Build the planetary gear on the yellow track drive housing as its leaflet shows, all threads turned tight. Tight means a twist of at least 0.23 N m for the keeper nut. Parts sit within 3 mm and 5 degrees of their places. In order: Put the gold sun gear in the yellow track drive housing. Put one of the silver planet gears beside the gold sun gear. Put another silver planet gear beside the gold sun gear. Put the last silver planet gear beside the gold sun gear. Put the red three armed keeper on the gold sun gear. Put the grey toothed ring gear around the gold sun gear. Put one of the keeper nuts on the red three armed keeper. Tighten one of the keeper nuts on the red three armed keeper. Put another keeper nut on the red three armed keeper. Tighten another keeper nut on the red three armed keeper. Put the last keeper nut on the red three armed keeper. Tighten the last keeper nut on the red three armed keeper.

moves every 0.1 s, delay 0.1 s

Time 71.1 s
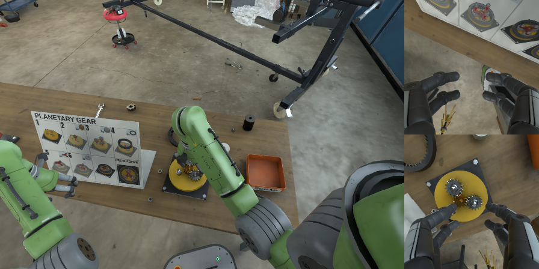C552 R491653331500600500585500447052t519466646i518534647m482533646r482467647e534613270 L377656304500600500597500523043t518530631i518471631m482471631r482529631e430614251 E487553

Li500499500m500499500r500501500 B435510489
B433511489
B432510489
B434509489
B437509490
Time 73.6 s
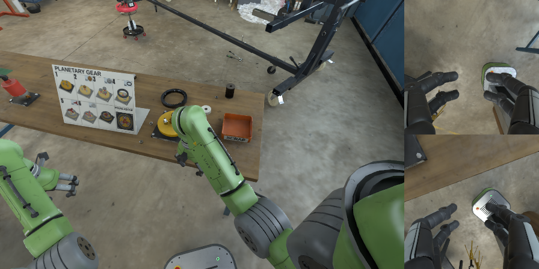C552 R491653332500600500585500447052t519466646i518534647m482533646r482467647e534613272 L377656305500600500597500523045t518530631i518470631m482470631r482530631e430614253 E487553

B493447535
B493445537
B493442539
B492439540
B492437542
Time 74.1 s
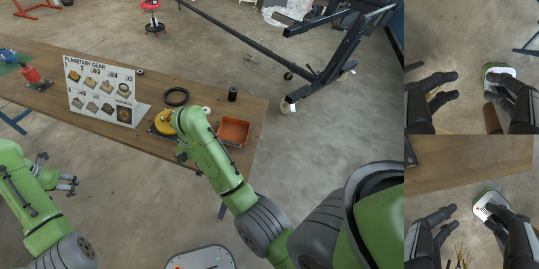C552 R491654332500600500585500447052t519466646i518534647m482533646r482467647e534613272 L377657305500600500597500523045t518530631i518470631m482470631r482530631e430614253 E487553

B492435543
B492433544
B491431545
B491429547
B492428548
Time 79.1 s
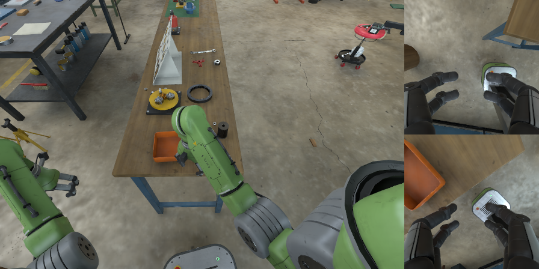C552 R491653332500600500585500447052t519466646i518534647m482533646r482467647e533613271 L377656305500600500597500523045t518530631i518470631m482470631r482530631e428614253 E487553

B503458522
B503455524
B504451526
B504448528
B504445530
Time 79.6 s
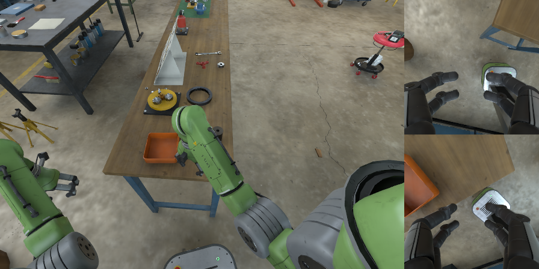C552 R491653332500600500585500447052t519466646i518534647m482533646r482467647e534613272 L377656305500600500597500523045t518530631i518470631m482470631r482530631e430614253 E487553

B504443532
B505440533
B505438534
B505436535
B505433536
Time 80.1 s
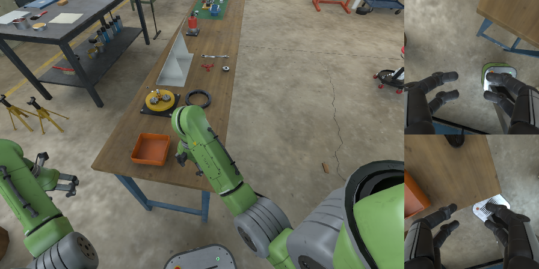C552 R491653332500600500585500447052t519466646i518534647m482533646r482467647e534613272 L377656305500600500597500523045t518530631i518470631m482470631r482530631e430614253 E487553

B505431537
B506430538
B506429539
B506428539
B506427540
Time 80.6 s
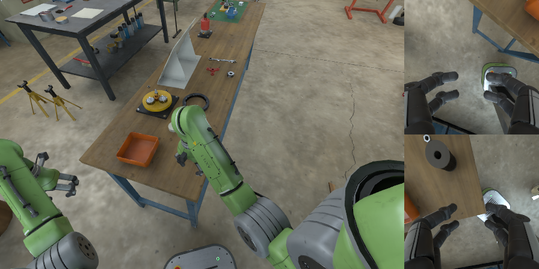C552 R491653332500600500585500447052t519466646i518534647m482533646r482467647e534613272 L377656305500600500597500523045t518530631i518470631m482470631r482530631e429614253 E487553

B507425541
B506425541
B506425540
B506425540
B507425541
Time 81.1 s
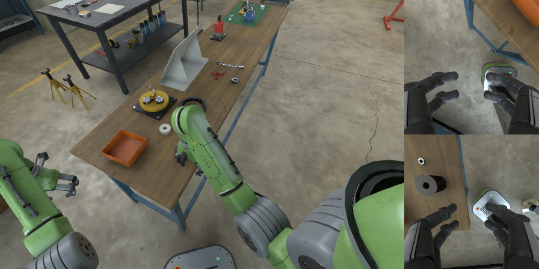C552 R491653332500600500585500447052t519466646i518534647m482533646r482467647e534613272 L377656305500600500597500523045t518530631i518470631m482470631r482530631e429614253 E487553

B506426541
B506427540
B506428539
B506429539
B506430538
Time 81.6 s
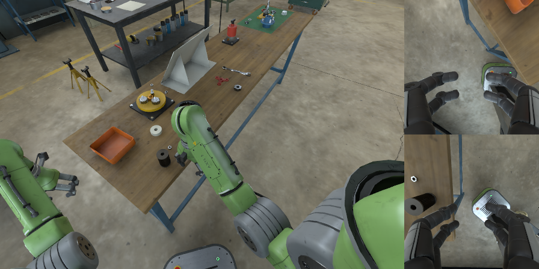C552 R491653332500600500585500447052t519466646i518534647m482533646r482467647e534613272 L377656305500600500597500523045t518530631i518470631m482470631r482530631e429615253 E487553

B506432537
B505434536
B505436535
B505438533
B505441532
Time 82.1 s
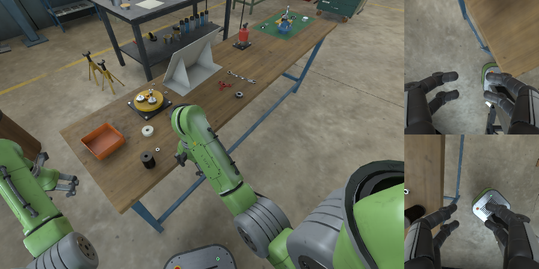C552 R491653332500600500585500447052t519466646i518534647m482533646r482467647e533613272 L377656305500600500597500523045t518530631i518470631m482470631r482530631e429614253 E487553

B504444531
B504446529
B503449528
B503452526
B503456524
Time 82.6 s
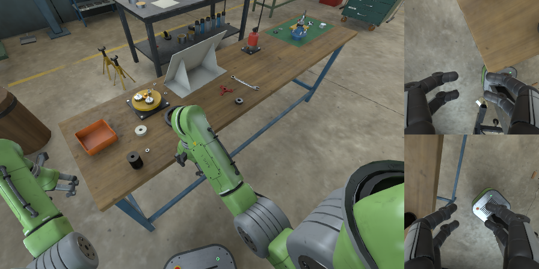C552 R491654331500600500585500447052t519466646i518534647m482533646r482467647e533613271 L377656305500600500597500523045t518530631i518470631m482470631r482530631e429614252 E487553

B503459522
B502463520
B502466518
B502470516
B502474514
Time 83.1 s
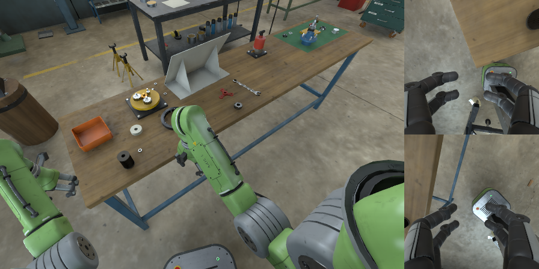C552 R491653332500600500585500447052t519466646i518534647m482533646r482467647e532613271 L377656305500600500597500523045t518530631i518470631m482470631r482530631e428614252 E487553

B501478512
B501482510
B501487508
B501491505
B500495503
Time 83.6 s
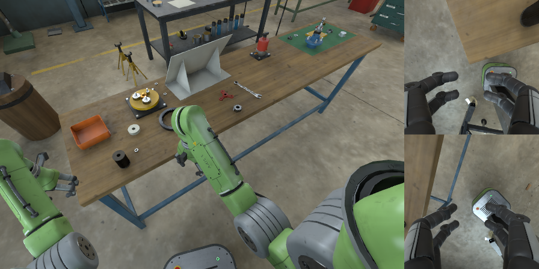C552 R491653331500600500585500447052t519466646i518534647m482533646r482467647e533613271 L377656305500600500597500523045t518530631i518470631m482470631r482530631e428614252 E487553

B501497500
B505495498
B511488495
B517481493
B522475489
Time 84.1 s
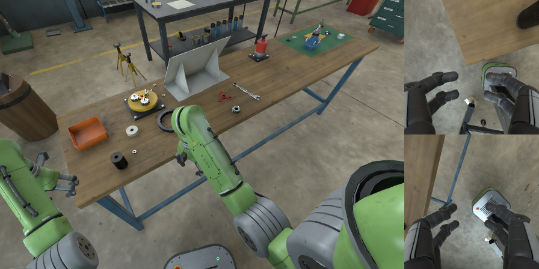C552 R492653333501600501585500447052t519466646i518534647m482533646r482467647e536613274 L378657306501600500597499523045t518530631i518470631m482470631r482530631e431615254 E487553

B528469487
B533463485
B537458483
B540454481
B543450480
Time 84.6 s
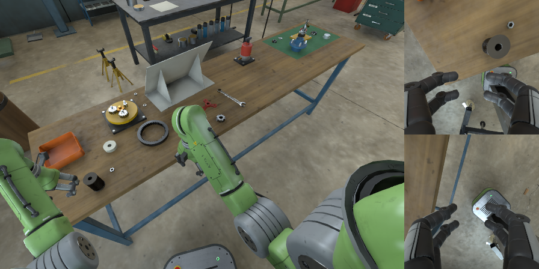C552 R491653332500600500585500447052t519466646i518534647m482533646r482467647e534613272 L377656305500600500597500523045t518530631i518470631m482470631r482530631e430614253 E487553

B546448479
B547446478
B548445477
B548445477
B547447478
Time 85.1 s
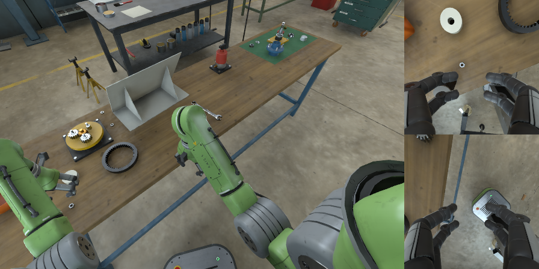C552 R491654331500600500585500447052t519466646i518534647m482533646r482467647e534613271 L377656305500600500597500523045t518530631i518470631m482470631r482530631e430614252 E487553

B545449479
B543451480
B540454481
B536459483
B532464485
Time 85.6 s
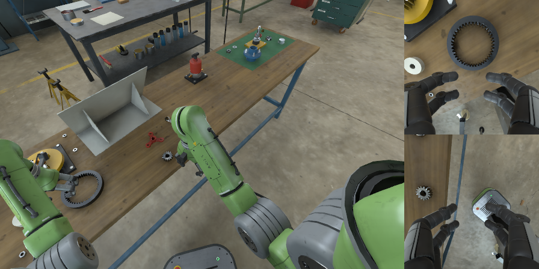C552 R491654331500600500585500447052t519466646i518534647m482533646r482467647e533613270 L377656304500600500597500523045t518530631i518470631m482470631r482530631e429614251 E487553

B528469487
B522475490
B516482493
B510489495
hold
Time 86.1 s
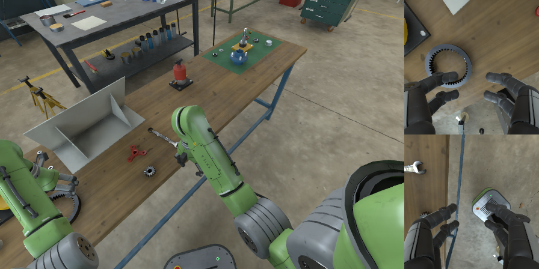C552 R491654331500600500585500447052t519466646i518534647m482533646r482467647e533613270 L377656304500600500597500523045t518530631i518470631m482470631r482530631e429614251 E487553

hold
hold
R487501501500504500500 B500500500
R475503505500508500500
R462505509500512500500
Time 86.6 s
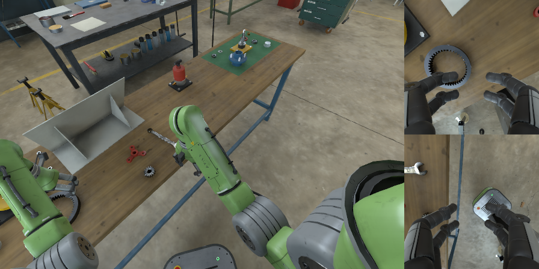C552 R488654333500600500582500443052t519466646i518534647m482533646r482467647e533614273 L377656305500600500597500523045t518530631i518470631m482470631r482530631e430615253 E487553

R454506509500515500500e471499521
R448505508500516501500e467498522 Le500499500
R446505507501516501500
R446505507501517501500
R447507508501517501500
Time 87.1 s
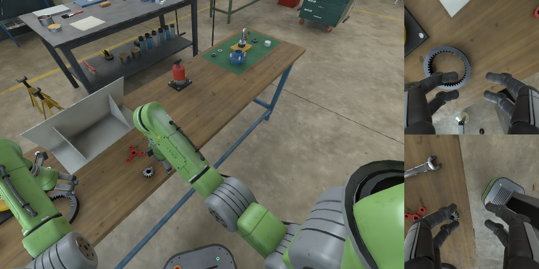C552 R459657337502600499562498422052t519466646i518534647m482533646r482467647e513612286 L377655305500600500597500523045t518530631i518470631m482470631r482530631e430613252 E487553

R453515508501515502500
R460522507501513502500
R474528504501508502500
R488528501502504502500
R498522499
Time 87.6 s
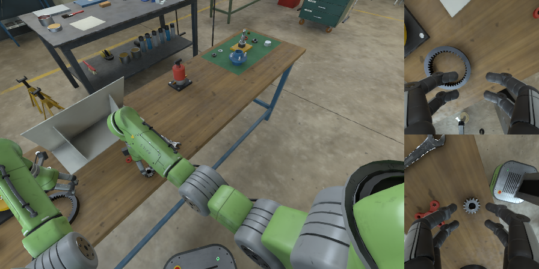C552 R442669340501600499546499411052t519466646i518534647m482533646r482467647e501614291 L377656305500600500597500523045t518530631i518470631m482470631r482530631e430613252 E487553

R501513499
R502507499
R501504499
R501502499500500500500
hold
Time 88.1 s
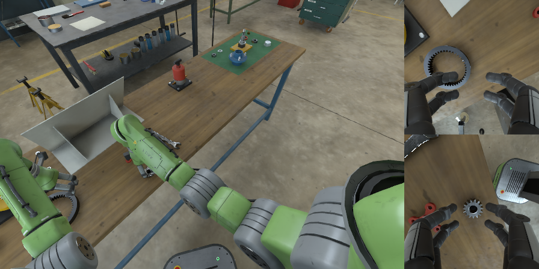C552 R441673340500600500546500411052t519466646i518534647m482533646r482467647e501616291 L377656305500600500597500523045t518530631i518470631m482470631r482530631e430613252 E487553

hold
hold
hold
R501508497
R501517496
R501520496
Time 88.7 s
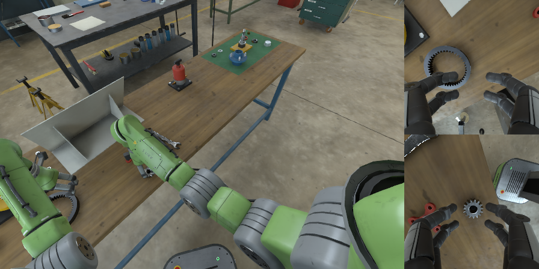C552 R441675339500600500546500411052t519466646i518534647m482533646r482467647e501617291 L377656305500600500597500523045t518530631i518470631m482470631r482530631e430613252 E487553

R501517498
R501512499
R501507500
R501503500
R502502499
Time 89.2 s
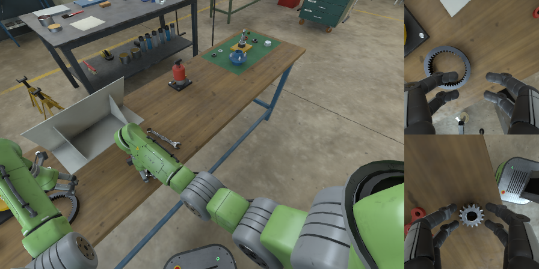C552 R441683339501600500546500411052t519466646i518534647m482533646r482467647e501619290 L377656305500600500597500523045t518530631i518470631m482470631r482530631e430613252 E487553

hold
hold
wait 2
Rt500502500i500497500m500497500r500503500
Rt500508500i500492500m500492500r500508500
Rt500511500i500488500m500488500r500512500
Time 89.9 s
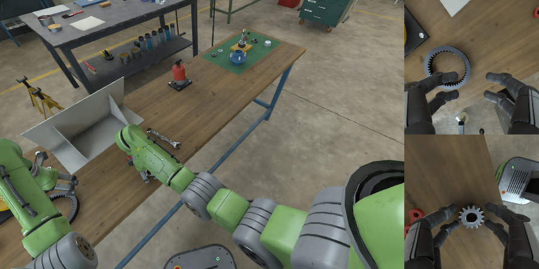C552 R441683339500600500546500411050t519467646i518533647m482532646r482468647e502619290 L377656305500600500597500523045t518530631i518470631m482470631r482530631e430613252 E487553

Rt500511500i500488500m500488500r500512500
Rt500511500i500488500m500488500r500512500
Rt500503499i500493498m500493498r500507498
Rt500512495i500480491m500478491r500522491
Rt499520490i500468483m500465482r500536482
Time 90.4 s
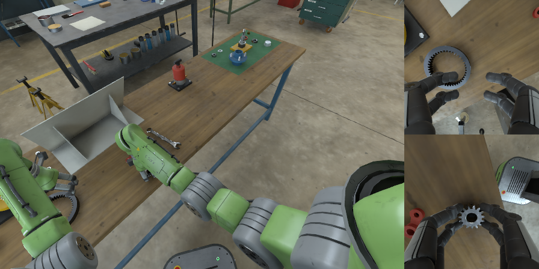C552 R441683339500600500546500411028t519478646i518522647m482525647r482475648e501619290 L377656305500600500597500523045t518530631i518470631m482470631r482530631e430613252 E487553

R501497500t499524489i500466482m500462480r500540479
R501488500t499520491i500471486m500466484r500536483
R501476500t500515494i500478491m500474489r500529488
R501464499t500516494i500476490m500472488r500530487
R501456499
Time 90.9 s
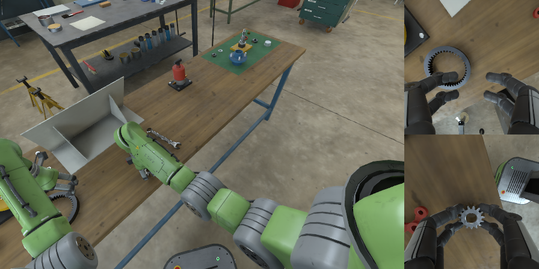C552 R441677339500600500546500411025t519479645i518520645m482523646r482476647e502617290 L377656305500600500597500523045t518530631i518470631m482470631r482530631e430613252 E487553

R501457499t499519492i500472487m500469485r500534484
R501464499t499521491i500469485m500465483r500537482
R501475499t499522490i500468484m500464482r500539480
R501484499
R501492499
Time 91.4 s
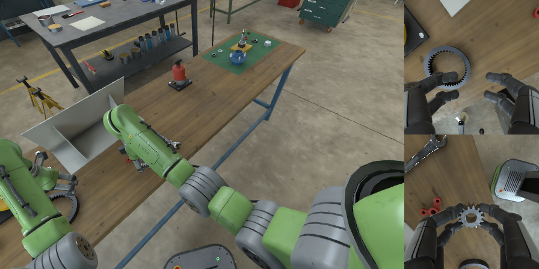C552 R441660339500600500546500411025t519480645i518520645m482522646r482476646e501611291 L377656305500600500597500523045t518530631i518470631m482470631r482530631e430613252 E487553

R501495500
hold
hold
hold
R508490496 L508499509500504500500
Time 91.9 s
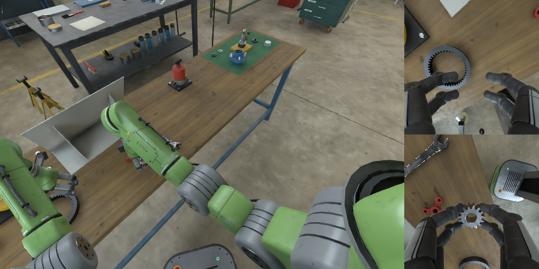C552 R441658339500600500546500411024t519480645i518520645m482522646r482476646e500610291 L377656305500600500597500523045t518530631i518470631m482470631r482530631e430613252 E487553

R517483493500502500500 L516500519500508500500
R532484489500504500500 L524501529500512500500
R544490485500505500500 L529501536500514500500
R552495483499505500500e537506478 L531501540501516501500
R553498482499505500500e539501476 L532501541501516500500e502504524
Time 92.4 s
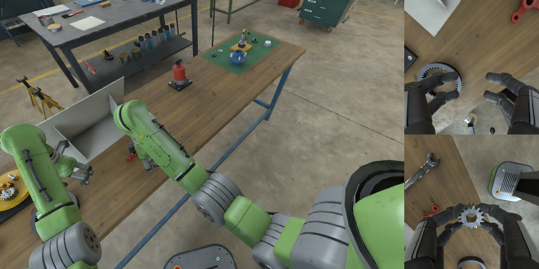C552 R458653333499600501540501408024t519480645i518520645m482522646r482476646e514613284 L389657321500600499600500502045t518530631i518470631m482470631r482530631e431613259 E487553

R552499482499505499500e522499486 L532501542501516500500e502502526
R549500483499505498500 L531502542501517500500e503500527
R542500486500505499500 L531502542501517500500
R534500488500504499500e525494480 L531503542501516500500e503499516
R523499492 L531506540501516500500e506498529
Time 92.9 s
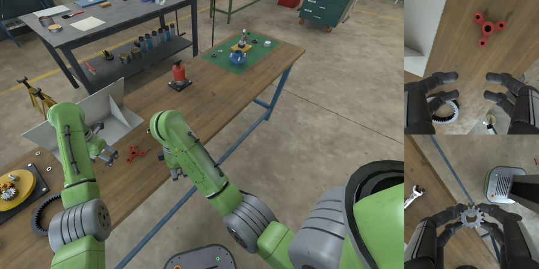C552 R480653326499600501532501405024t519480645i518520645m482522646r482476646e530616271 L405659343500600500596500472045t518530631i518470631m482470631r482530631e433613273 E487553

R514500494499501499500 L528511538501515500500
R508500496 L522523530501512500500
R504499498 L515531521501509500500
L508533510
L503527503
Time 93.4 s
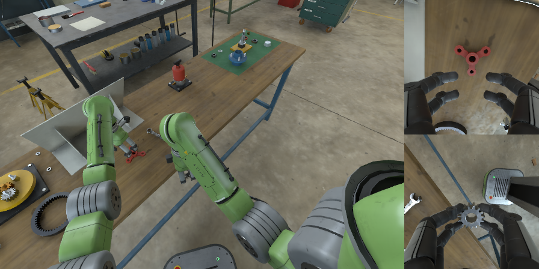C552 R484653324500600500531500405024t519480645i518520645m482522646r482476646e533615269 L415671357500600499589499454045t518530631i518470631m482470631r482530631e435615284 E487553

L500519499
L500512498
L500506498
L500503499
hold
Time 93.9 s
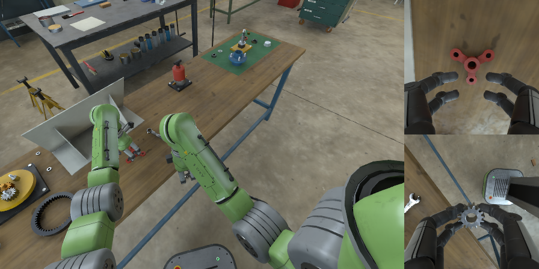C552 R484653324500600500531500405024t519480645i518520645m482522646r482476646e533615269 L415678358500600500589500454045t518530631i518470631m482470631r482530631e435617283 E487553

hold
hold
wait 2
L501508498
L502517498500501500500
L502520498
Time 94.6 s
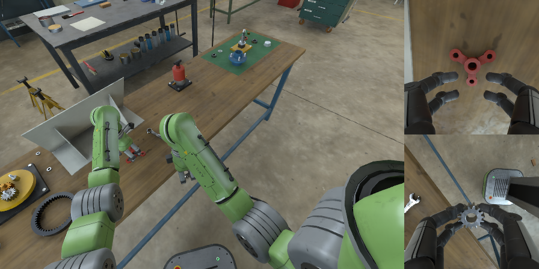C552 R484653324500600500531500405024t519480645i518520645m482522646r482476646e533615269 L415682358500600500589500454045t518530631i518470631m482470631r482530631e435618283 E487553

L501517499
R501499499 L501513499
L500507499
L500504499
hold
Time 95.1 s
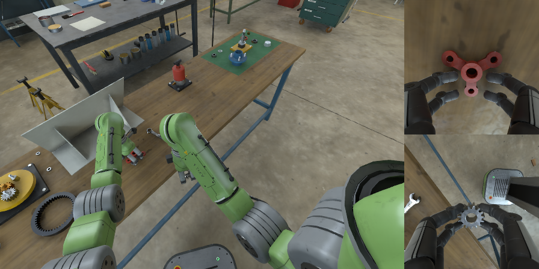C552 R484653324500600500531500405024t519480645i518520645m482522646r482476646e533615269 L415688358500600500589500454045t518530631i518470631m482470631r482530631e435620283 E487553

L501500499
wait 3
Lt500493500i500506500m500506500r500494500
Lt500487500i500511500m500511500r500489500
Li500512500m500512500r500488500
Lt500491500i500512500m500512500r500488500
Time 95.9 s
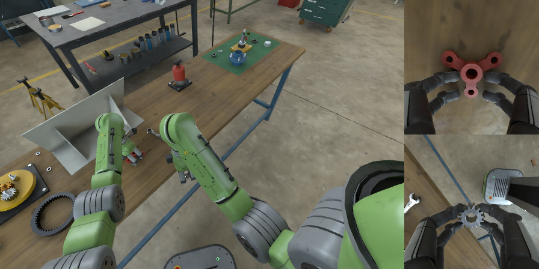C552 R484653324500600500531500405024t519480645i518520645m482522646r482476646e533615269 L415688358500600500589500454030t518522631i518477631m482477631r482523631e435620283 E487553

Lt500504499i500503498m500501499r500499499
Lt500500497i500508495m500504497r500496497
Lt500496494i500513491m500509493r500492493
Lt500493495r500490494
L501493499t500495497i500509495m500506497r500493496
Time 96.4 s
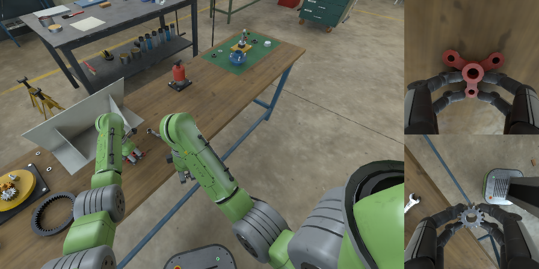C552 R484653324500600500531500405024t519480645i518520645m482522646r482476646e533615269 L415688358500600500589500454027t518523630i518480630m482482629r482518629e435620283 E487553

L501482499t500496498i500506497m500503499r500495498
L500468499i500507497m500504499
L500457499t500495498i500509496m500506498r500493497
Ri501468485m501464482r501539480 L501454499t500494497i500510495m500507497r500492496
L501458499t500493497i500511495r500491496e499487503
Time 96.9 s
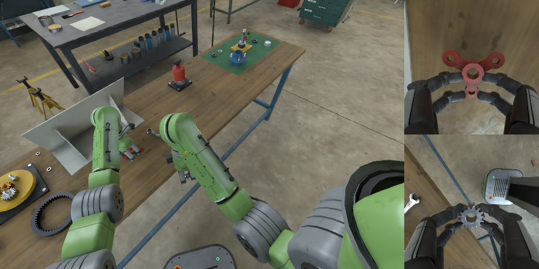C552 R484653324500600500531500405024t519480645i518520645m482522646r482476646e533614269 L415675358500600500589500454027t518523630i518480630m482483629r482518629e436615283 E487553

L501469499m500508497
L500479500
L500488499i500511494
L500492499m500508496
hold
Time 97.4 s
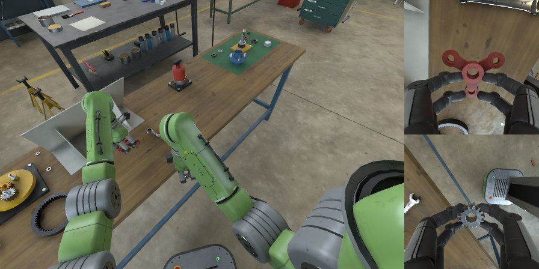C552 R484653324500600500531500405024t519480645i518520645m482522646r482476646e533614269 L415663358500600500589500454027t518523630i518480630m482483629r482518629e435612284 E487553

L501497499
L501498499
hold
hold
L506498488501503500500
L512498476501508500500
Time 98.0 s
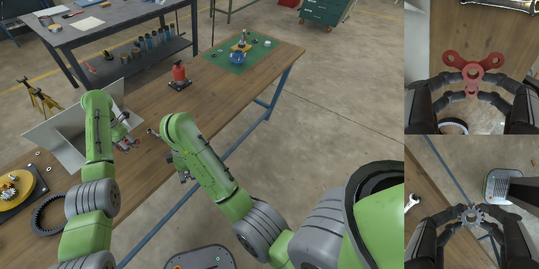C552 R484653324500600500531500405024t519480645i518520645m482522646r482476646e533614269 L415662357500600500589500453027t518523630i518480630m482483629r482518629e435611284 E487553

L519498464500512500500
L523498457500514500500
L525498453500516499500
L526499452499517499500e513512457
Ri501468485m501464481r501539479 L525499452499517500500e513509458
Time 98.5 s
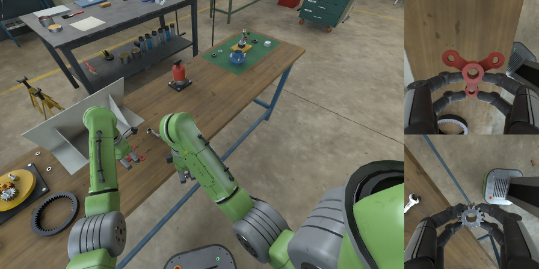C552 R484653324500600500531500405024t519480645i518520645m482522646r482476646e533614270 L427661335500600502573501432027t518523630i518480630m482483629r482518629e443619262 E487553

Ri501468485m501464481r501539479 L525500452498517500500
Ri501468485m501464482r501538480 L525499452498516499500
Ri501468485m501464482r501538480 L526499451499516499500
Ri501468485m501464482r501538480 L525498452499516500500
Ri501468485m501464482r501538480e500501500 L524499454499516500500e506492455
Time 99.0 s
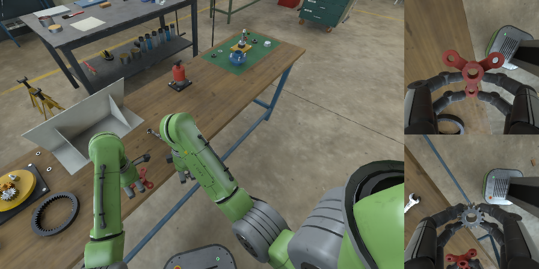C552 R484653324500600500531499405024t519480645i518520646m482522646r482477646e533615270 L440661311499600502550502413027t518523630i518480630m482483629r482518629e449622237 E487553

Ri501468485m501464482r501538480 L520499462498514499500e503493463
Ri501468485m501464482r501538480 L516499470498510499500e501499473
Ri501468485m501464482r501538480 L511500480499507499500e500501483
Ri501468485m501464482r501538480 L506500488
Ri501468485m501464482r501538480 L504500493499502499500
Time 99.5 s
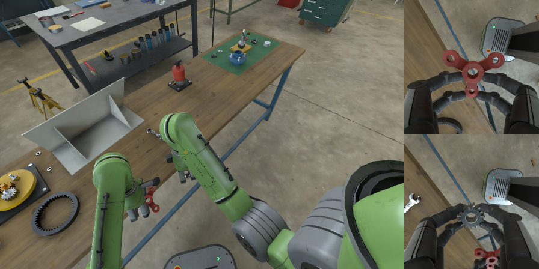C552 R484653325500600500531500405024t519480645i518520646m482522646r482477646e532615270 L447661297500600501535501406027t518523630i518480630m482483629r482518629e449621223 E487553

Ri501468485m501464482r501538480
Ri502468485m501464482r501538480 L502499497t500493496m500507497
Ri502468485m501464481r501538480
Ri502468485m501464481r501538480
Ri502468485m502464482r501538480
Ri502468485m502464482r502538480
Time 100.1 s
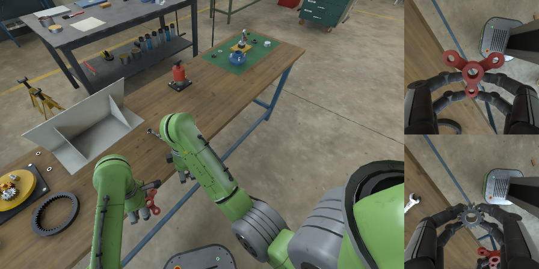C552 R484654325500600500531500405024t519480645i518520646m482522646r482477646e532615270 L447661296500600500534500406027t518523630i518480630m482483629r482518629e449620222 E487553

Ri502468485m502464482r502538480 B497504503
Ri502468485m502464482r502538480 B491511509
Ri502468485m502464482r502538480 B483519516
Ri502468485m502464481r502538480 B476526523
Ri502468485m502464481r502538480 B469533528
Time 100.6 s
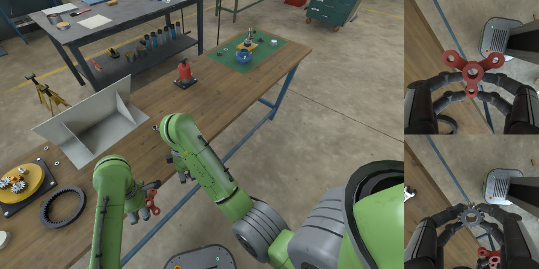C553 R484654323500600499531499405024t519480645i518520646m482522646r482477646e531615267 L447661295500600499534499406027t518523630i518480630m482483629r482518629e448620220 E487553

Ri502468485m502464482r502538480 B464540533
Ri502468485m502464482r502538480 B459544537
Ri502468485m502464482r502538480 B456547541
Ri502468485m502464481r502538480 B453550543
Ri502468485m502464481r502538480 B452551545
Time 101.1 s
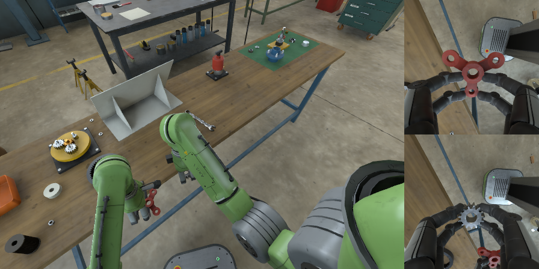C552 R484654324500600500531499405024t519480645i518520646m482522646r482477646e533615269 L447661296500600500534500406027t518523630i518480630m482483629r482518629e449620222 E487553

Ri502468485m502464482r502538480 B452551544
Ri502468485m502464482r502538480 B453550543
Ri502468485m502464482r502538480 B455548541
Ri502468485m502464481r502538480 B459544538
Ri502468485m502464481r502538480 B464539534
